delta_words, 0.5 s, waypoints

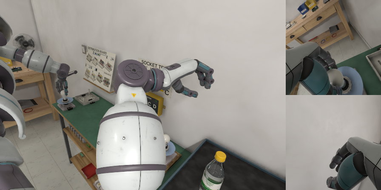R 196 210 489, 72 65 25, 62 -76 21, 25, tips 21 35 153, 30 80 155, 6 81 155. L -665 630 1250, 4 100 -3, 81 -5 -58, 45, tips 22 -23 153, 34 -89 154, 9 -90 154. Base. Camera 772, 2 45 89, 100 -4 0

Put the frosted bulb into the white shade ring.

R right 0 open 1t500499501i500500500m500500500 L right 1 down 2 away 2 cw 29 close 15t500486498i499505499m500507498 B500500500
